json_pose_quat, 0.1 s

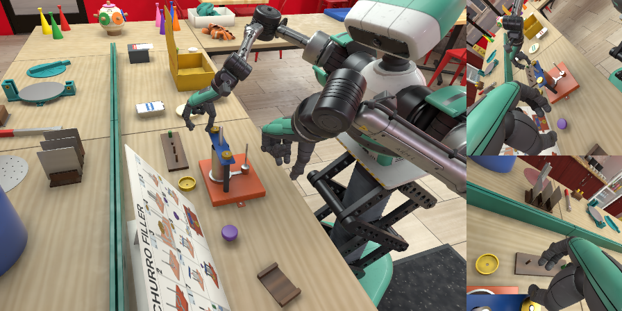R 572 -178 172, 2 2 -100, 90 -43 1, 35, tips 21 24 124, 24 75 126, 7 74 125, -10 40 66, -21 39 59. L 485 218 316, 0 0 -100, -3 100 0, 30, tips 15 -24 125, 24 -69 125, 7 -69 125, -10 -40 66, -21 -39 60. Base. Camera 736 606 690, -26 -74 -62, -95 30 4
{"right": {"position": [0.572, -0.178, 0.172], "rotation": [0.005, -0.846, -0.533, -0.013], "gripper": 0.035, "thumb": [0.021, 0.024, 0.124], "index": [0.024, 0.075, 0.126], "middle": [0.007, 0.074, 0.125], "ring": [-0.010, 0.040, 0.066], "little": [-0.021, 0.039, 0.059]}, "left": {"position": [0.485, 0.218, 0.316], "rotation": [0.002, -0.013, 1.000, 0.002], "gripper": 0.030, "thumb": [0.015, -0.024, 0.125], "index": [0.024, -0.069, 0.125], "middle": [0.007, -0.069, 0.125], "ring": [-0.010, -0.040, 0.066], "little": [-0.021, -0.039, 0.060]}, "base": [0.000, 0.000, 0.000]}

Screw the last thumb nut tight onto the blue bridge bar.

{"right": {"position": [0.557, -0.184, 0.169], "rotation": [0.005, -0.845, -0.535, -0.011], "gripper": 0.039, "thumb": [0.011, 0.020, 0.124], "index": [0.024, 0.074, 0.126], "ring": [-0.010, 0.040, 0.065]}, "left": {"position": [0.484, 0.217, 0.315], "rotation": [0.002, -0.013, 1.000, 0.003]}}
